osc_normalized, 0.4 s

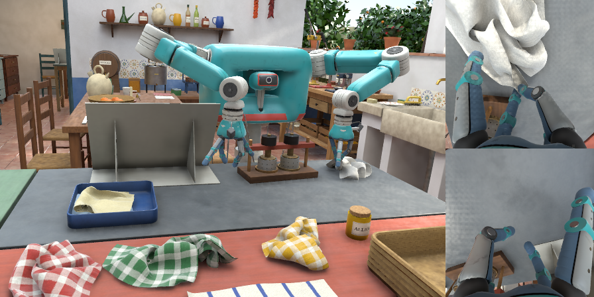R 481 -265 120, -1 0 -100, -92 -40 1, 26, tips 0 -20 123, 96 0 109, 0 20 123, -92 0 112. L 374 194 71, 0 1 -100, 59 80 1, 0, tips 0 3 123, 77 0 122, 0 -3 127, -78 0 121. Base. Camera 1489 -644 452, -91 32 -26, 32 95 4

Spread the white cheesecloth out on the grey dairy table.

[0.000, 0.000, 0.000, 0.000, 0.000, 0.000, 0.59, 0.000, 0.000, 0.000, 0.000, 0.000, 0.000, 0.000, 0.000, 0.000, 0.000, 0.000, 0.000, 0.000, 0.001, -0.009, 0.000, 0.001, -0.007, 1.00, 0.000, 0.000, 0.000, 0.000, 0.000, 0.000, 0.000, 0.000, 0.000, 0.000, 0.000, 0.000, 0.000, 0.000, 0.000]
